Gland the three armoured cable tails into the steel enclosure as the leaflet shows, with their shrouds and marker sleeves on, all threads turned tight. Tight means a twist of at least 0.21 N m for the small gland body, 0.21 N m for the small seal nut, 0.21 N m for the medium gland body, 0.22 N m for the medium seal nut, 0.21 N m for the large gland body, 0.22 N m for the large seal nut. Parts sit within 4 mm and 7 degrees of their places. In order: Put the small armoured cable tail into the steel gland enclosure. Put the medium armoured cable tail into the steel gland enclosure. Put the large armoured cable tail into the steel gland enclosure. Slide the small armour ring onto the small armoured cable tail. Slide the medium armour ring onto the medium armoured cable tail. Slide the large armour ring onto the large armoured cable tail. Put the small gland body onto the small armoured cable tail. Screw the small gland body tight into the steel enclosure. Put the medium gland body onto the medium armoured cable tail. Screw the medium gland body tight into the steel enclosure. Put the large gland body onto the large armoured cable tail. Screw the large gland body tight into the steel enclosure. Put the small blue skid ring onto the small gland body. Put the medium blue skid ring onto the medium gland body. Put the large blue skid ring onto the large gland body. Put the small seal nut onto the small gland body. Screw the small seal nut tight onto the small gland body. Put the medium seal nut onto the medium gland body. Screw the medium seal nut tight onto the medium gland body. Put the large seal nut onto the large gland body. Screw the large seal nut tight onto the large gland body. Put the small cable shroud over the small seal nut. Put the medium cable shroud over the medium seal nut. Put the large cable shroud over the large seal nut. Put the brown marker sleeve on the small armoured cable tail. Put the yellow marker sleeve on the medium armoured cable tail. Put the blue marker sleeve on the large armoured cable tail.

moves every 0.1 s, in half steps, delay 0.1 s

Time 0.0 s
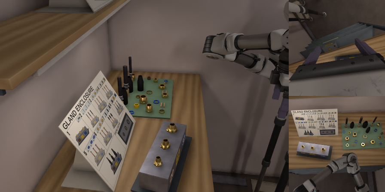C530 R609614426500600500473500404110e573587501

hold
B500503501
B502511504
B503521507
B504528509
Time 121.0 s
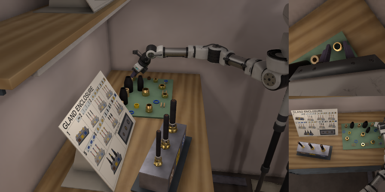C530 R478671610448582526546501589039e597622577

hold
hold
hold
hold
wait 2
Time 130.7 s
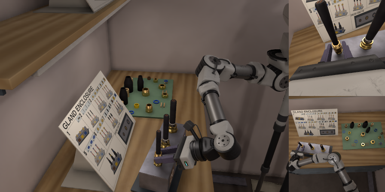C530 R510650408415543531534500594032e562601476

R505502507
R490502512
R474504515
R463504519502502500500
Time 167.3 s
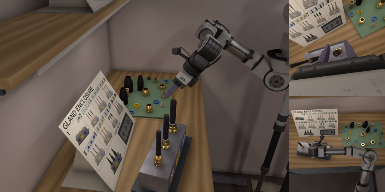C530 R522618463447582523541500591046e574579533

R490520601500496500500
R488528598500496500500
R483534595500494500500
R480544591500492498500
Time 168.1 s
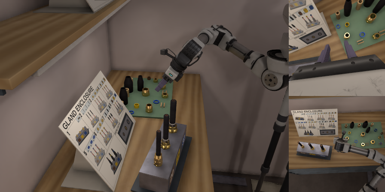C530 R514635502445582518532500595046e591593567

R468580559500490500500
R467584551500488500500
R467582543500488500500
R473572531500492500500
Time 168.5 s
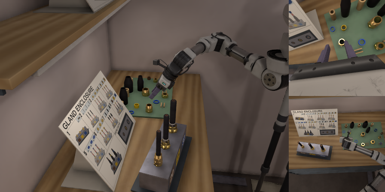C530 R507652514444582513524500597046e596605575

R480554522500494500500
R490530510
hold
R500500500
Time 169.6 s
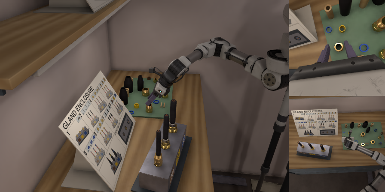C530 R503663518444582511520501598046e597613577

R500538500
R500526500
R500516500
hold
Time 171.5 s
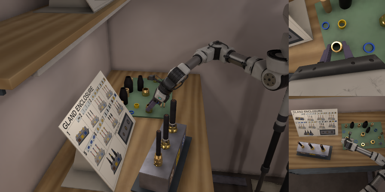C530 R503671518444582511520501598034e596617577

R510436453
R513426441500498500500
R514424434500496500500
R512426431500496500500
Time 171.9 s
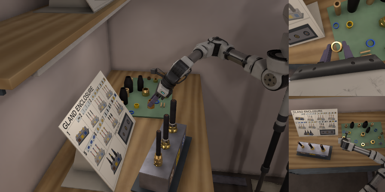C530 R506657507444582510518501598034e593611574

R511430427500494500500
R510434423500494500500
R512440421500494500500
R511442417500492500500
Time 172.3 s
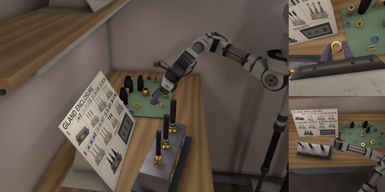C530 R508642491443582508515501599034e586602566

R510444413500492500500
R510448413500492500500
R512448412500490500500
R513448414500490500500
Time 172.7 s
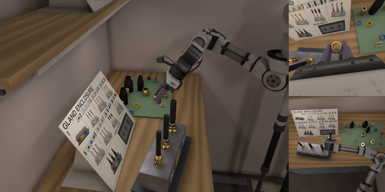C530 R511631473443582505508500600034e578594554

R512448412500492502500
R510448411500492502500e465488431
R510448411500490500500e460506428
R510452413500490500500
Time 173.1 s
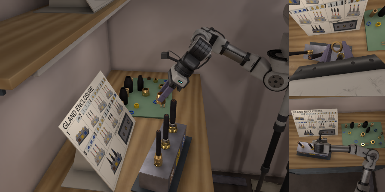C530 R514619454443582501502500600034e572589540

R512468408500492500500
R511484406498494500500
R508504421498494500500
R504518446
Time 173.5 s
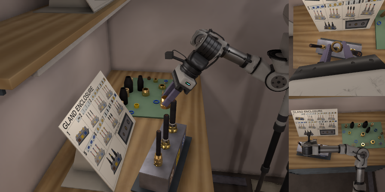C530 R516614434443582498496500600034e566587523

R503516473
hold
hold
hold
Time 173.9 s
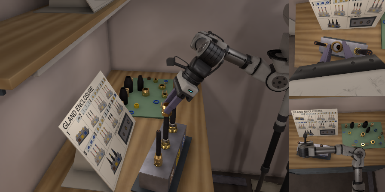C530 R517616429443582497495500600034e565588517

R500500500
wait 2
R500504502
R501510504
R500516502
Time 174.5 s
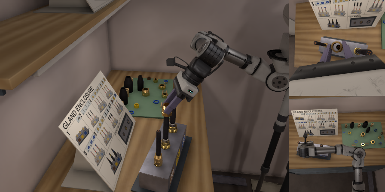C530 R517617429443582497495501600034e565588518

R500524502
R500538500
R500552500
R500564500
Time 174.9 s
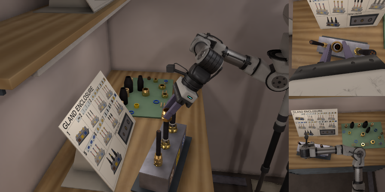C530 R517624430443582497495501600034e564590519

R500570500
R500574500
R500572500
R500566500
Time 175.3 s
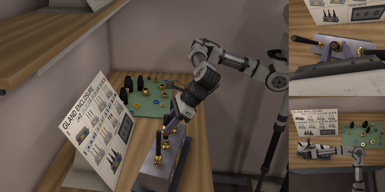C530 R516639430443582497495501600034e562596520

R502556500
R502540500
R500522500
R500510500
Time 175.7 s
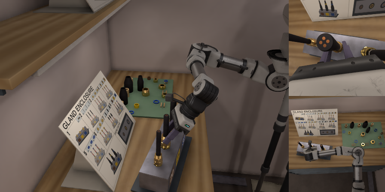C530 R517650430443582497495501600035e561602521

R500504500500502500500
R500504500500514500500
R500504500500528500500
R500504500500534500500
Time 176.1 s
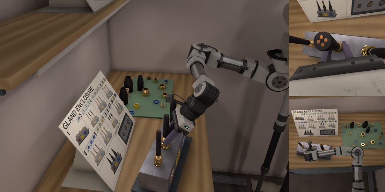C530 R517650430442582501502501600034e560602519

R500504500500536498500
R500504500500536498500
R500504500500536500500
R500504500500536500500
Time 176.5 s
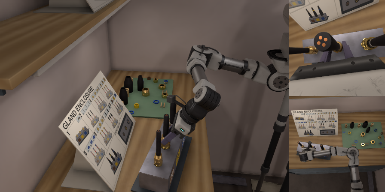C530 R517650430445582516528500596034e559601511

R500504500500532500500
R500502500500520498500e500494480
hold
hold
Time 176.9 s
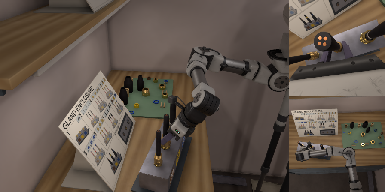C530 R517650431449582526546500589034e559601504

R500502498500500500500
R500504498500500500510
R500504498500500500505
hold
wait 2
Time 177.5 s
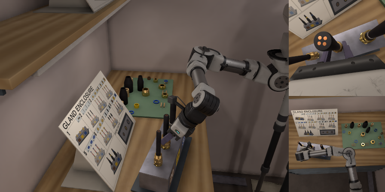C530 R517650430449582526546500589042e559600504

hold
R500498500500498502500
R500496500506492511500
R502494502510488521500
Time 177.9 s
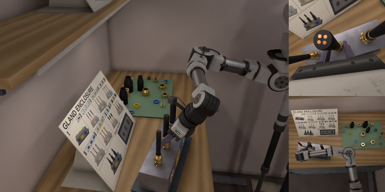C530 R517651430448581526545500589039e559601504

R504496499511484526500
R504498499511482528500
R502500500512484530500
R502500498512484530500
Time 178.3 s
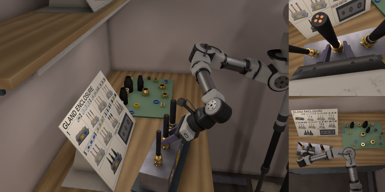C530 R517650430430567525534500594039e560597504

R504498497510482531500
R506498499509482529500
R504500499507484529500
R504500499505486528500
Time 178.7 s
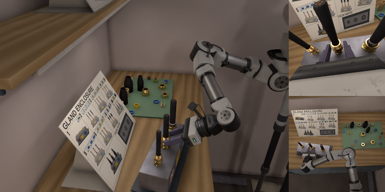C530 R518650430414548519521500598039e561594504

R505500503503490518500
R502500510
R478502512
R452504513
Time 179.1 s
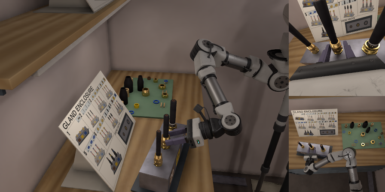C530 R519650431408538514515500599040e561593504

R434508516
R435508514e499504508
R458506502
R484504489
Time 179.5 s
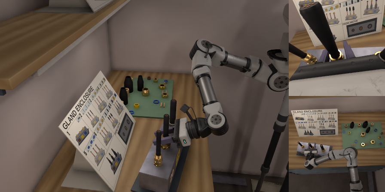C530 R506651432408538514515501599040e561594507

R521500482
R550494485
R564492484
R563492486
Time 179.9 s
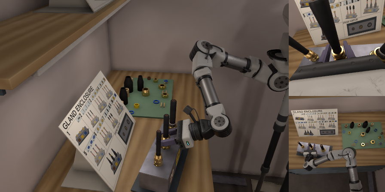C530 R512651430409538515516500599040e561595505

R544494498
R516500511
R479502518
R450504515e502498512
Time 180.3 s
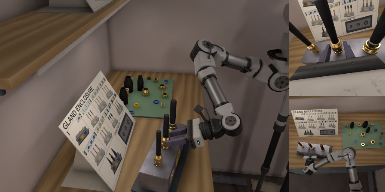C530 R518650430408538514515500599040e561594504

R436508516
R435508514
R458506502
R486504488
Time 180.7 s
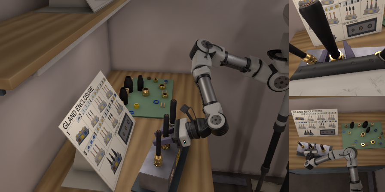C530 R506651432409538514516501599040e561594507

R521498482
R548494485
R564492484
R565492486
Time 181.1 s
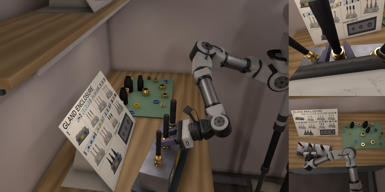C530 R512651430409538515516500599041e560595505

R545494500
R516498511e503490508
R479502518e503492516
R450506515
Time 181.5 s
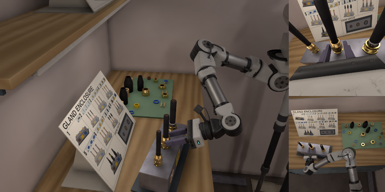C530 R519650430408538514515500599040e561594504

R434508518
R435510514
R458508502
R485504486
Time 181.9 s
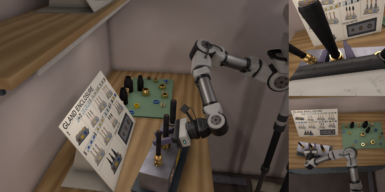C530 R506651432409538514516501599040e561595507

R521498482
R548492485
R565492486e503490483
R565492486e503488483
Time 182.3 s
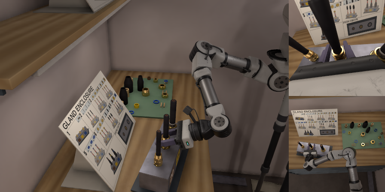C530 R512651430409538515516500599040e560595505

R544494498e503492493
R516500511e502496510
R479504518e501498518
R450506515
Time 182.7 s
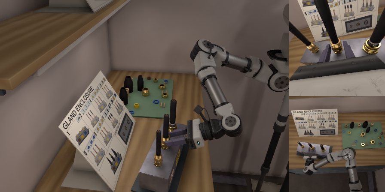C530 R518650430408538514515500599040e561593504

R436508516
R435508514
R456506502
R486504488
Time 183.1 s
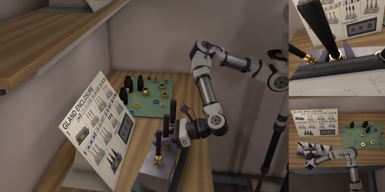C530 R506652432409538514516500599040e561595507

R523498482
R550492485
R564490484
R565492486e503490481
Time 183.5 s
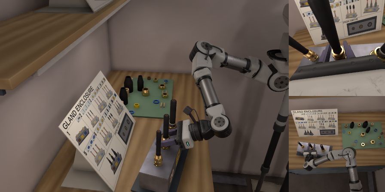C530 R512651430409538515516500599041e560595505

R543496500e503492493
R516498511e503492508
R477504518
R450506515
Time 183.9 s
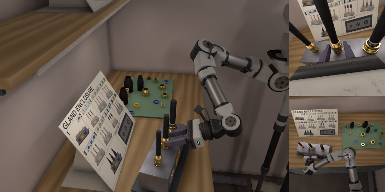C530 R519651430408538514515500599040e561594504

R436508518
R437508514
R456506502
R484504489
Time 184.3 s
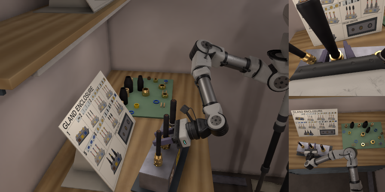C530 R507652432409538514516501599040e561595507

R521498482
R550494485
R564492484e503488481
R564492484
